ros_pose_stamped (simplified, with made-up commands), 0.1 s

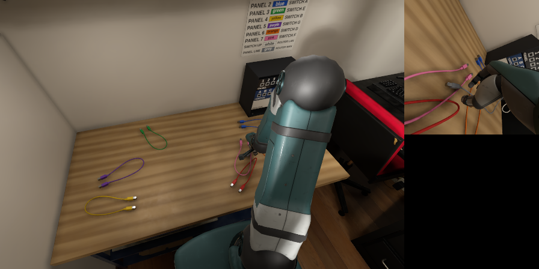R 468 -216 847, -3 -30 -95, 99 -10 0, 14, tips 15 27 124, 15 67 126, 6 43 74. Base. Head -15 49. Camera 16 153 1562, 64 -17 -75, -26 -97 0
pose: {position: {x: 0.4684, y: -0.2160, z: 0.8468}, orientation: {x: 0.734, y: 0.662, z: -0.113, w: 0.102}}
gripper: {position: 0.0136}
thumb: {thumb_x: 0.0148, thumb_y: 0.0268, thumb_z: 0.1241}
index: {index_x: 0.0150, index_y: 0.0674, index_z: 0.1257}
middle: {middle_x: 0.0065, middle_y: 0.0434, middle_z: 0.0744}
base: {forward: 0.0000, left: 0.0000, turn_left: 0.000}
head: {pan: -0.259, tilt: 0.850}

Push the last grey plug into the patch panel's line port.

pose: {position: {x: 0.4696, y: -0.2153, z: 0.8478}, orientation: {x: 0.734, y: 0.662, z: -0.113, w: 0.102}}
gripper: {position: 0.0119}
thumb: {thumb_x: 0.0148, thumb_y: 0.0278, thumb_z: 0.1241}
index: {index_x: 0.0150, index_y: 0.0644, index_z: 0.1247}
middle: {middle_x: 0.0064, middle_y: 0.0433, middle_z: 0.0738}
